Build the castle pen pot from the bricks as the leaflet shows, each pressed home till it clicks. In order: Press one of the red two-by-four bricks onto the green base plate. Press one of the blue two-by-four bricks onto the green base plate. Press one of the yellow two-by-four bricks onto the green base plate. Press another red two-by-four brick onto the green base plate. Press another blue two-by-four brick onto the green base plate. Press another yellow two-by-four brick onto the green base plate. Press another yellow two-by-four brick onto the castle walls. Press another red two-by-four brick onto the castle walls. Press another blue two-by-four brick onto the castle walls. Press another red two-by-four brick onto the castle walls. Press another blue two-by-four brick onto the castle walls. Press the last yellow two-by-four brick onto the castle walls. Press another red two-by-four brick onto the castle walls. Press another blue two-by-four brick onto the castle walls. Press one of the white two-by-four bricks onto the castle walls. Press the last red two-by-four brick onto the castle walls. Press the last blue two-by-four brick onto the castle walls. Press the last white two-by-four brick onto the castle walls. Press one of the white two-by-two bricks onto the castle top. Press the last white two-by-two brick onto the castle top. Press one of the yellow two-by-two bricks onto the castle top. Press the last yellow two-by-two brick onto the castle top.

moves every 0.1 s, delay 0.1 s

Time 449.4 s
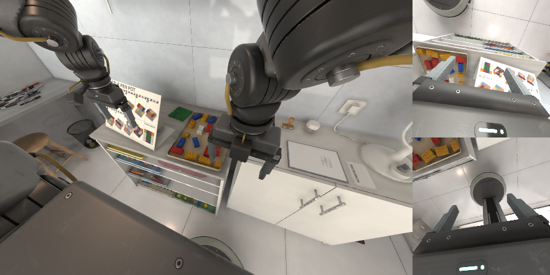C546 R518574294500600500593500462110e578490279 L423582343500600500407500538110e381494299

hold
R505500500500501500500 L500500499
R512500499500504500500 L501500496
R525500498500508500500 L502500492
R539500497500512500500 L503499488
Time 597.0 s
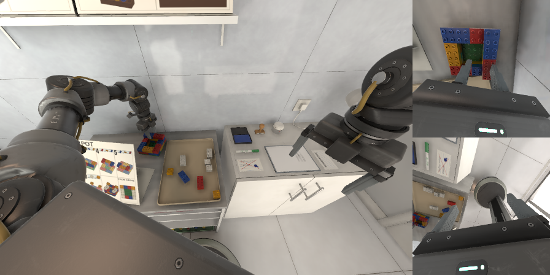C546 R566574292500600500561500421110e617491257 L419651392500600500538500592042e398555342

L552500463499533500500
L552500463499533500500
L552503463499533499500
L551508463499532499500e525500512
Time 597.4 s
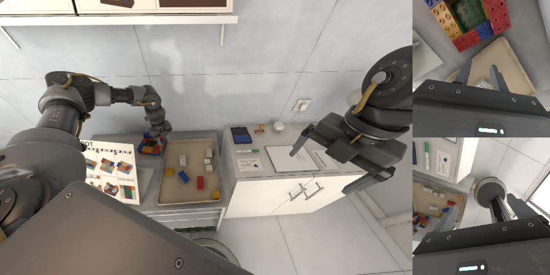C546 R566574292500600500561500421110e617491257 L441651377499600501578500563042e400553343

L547515466500530500500
L540520472500525500500
L526521481499516500500
L513518490499509499500
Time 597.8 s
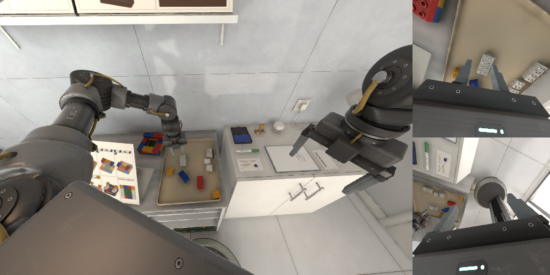C546 R566574292500600500561500421110e617490257 L461657363499600501597500524042e412555348

L504512497
L501506499
L500502500
hold
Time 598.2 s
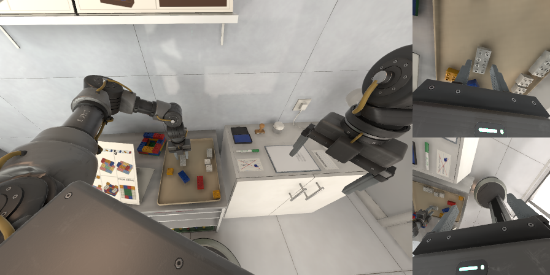C546 R566574292500600500561500421110e617490257 L465662360500600500599500516042e416559349

hold
hold
L499503500
L500507500500501500500
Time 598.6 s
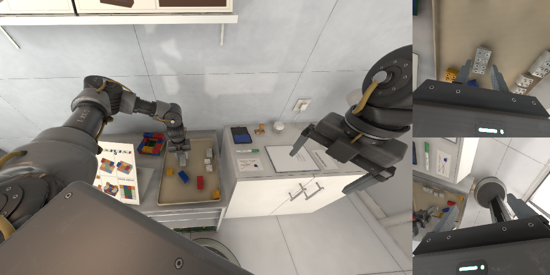C546 R566574292500600500561500421110e617490257 L465662361500600500599500516042e415559349

L500511500
L500513501
L500511500
L500508500
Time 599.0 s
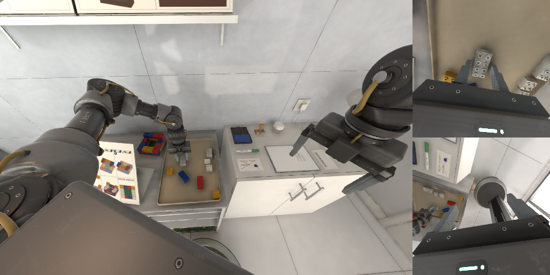C546 R566574292500600500561500421110e617490257 L465667361500600500599500515042e416562349

hold
hold
L501500499501500500477
hold
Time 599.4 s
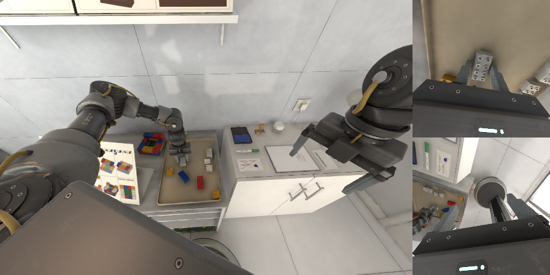C546 R566574292500600500561500421110e617490257 L465669361500600500599500515042e417563349

L500500500
hold
hold
hold
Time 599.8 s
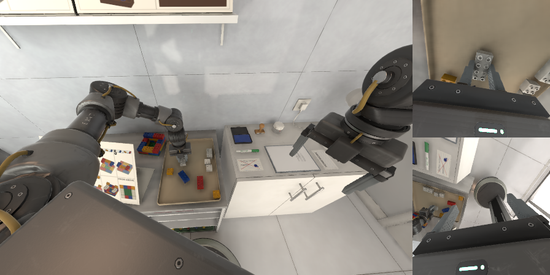C546 R566574292500600500561500421110e617490257 L465669361500600501599500515031e417563349

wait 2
L500491500
L500481500
L500473500e498481501
L499471500
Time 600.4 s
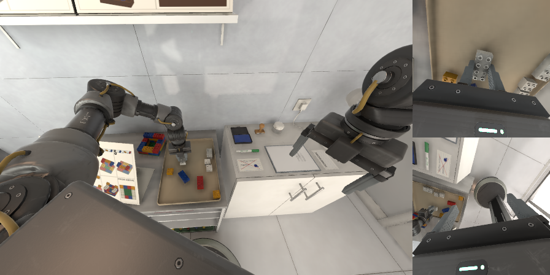C546 R566574292500600500561500421110e617490257 L465665361500600501599499515030e416561349

L493470502499501501500
L485471506499502500500
L469479514500504500500
L454487522500506500500
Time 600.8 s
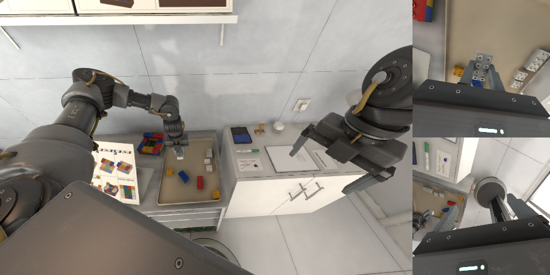C546 R566574292500600500561500421110e617491257 L462652362500600500599500514030e411552348

L446494526500507500500
L444499526500507500500e470495485
L443500526500507500500
L443499527500507501500
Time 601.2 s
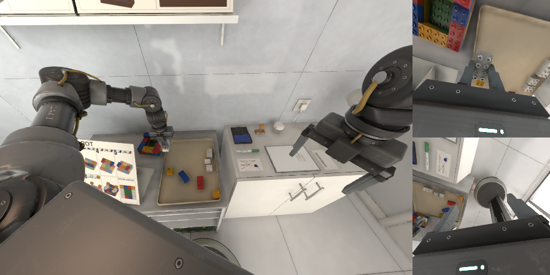C546 R566574292500600500561500421110e617491257 L440649372500600500600500504030e397549341

L443500527501508501500
L444500526501508500500e484506490
L449500523501507500500
L458500519500505501500
